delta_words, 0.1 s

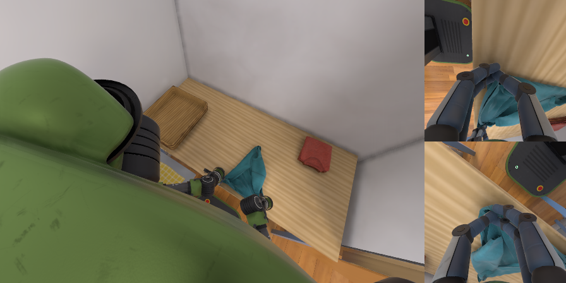R 268 889 56, 13 99 4, -98 13 -13, 0, tips 0 -5 144, 12 4 146, -12 -2 146. L 53 892 203, 19 98 10, 47 -18 86, 0, tips 0 2 145, 12 0 146, -12 -5 147. Base. Camera 924, 0 89 45, 100 0 0

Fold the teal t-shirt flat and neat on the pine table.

R right 1 up 1 near 2 ccw 11t500521488i500483491m500484491 L left 1 down 1 near 2 tipaway 0t500478486i500516491m500520490 B500500500
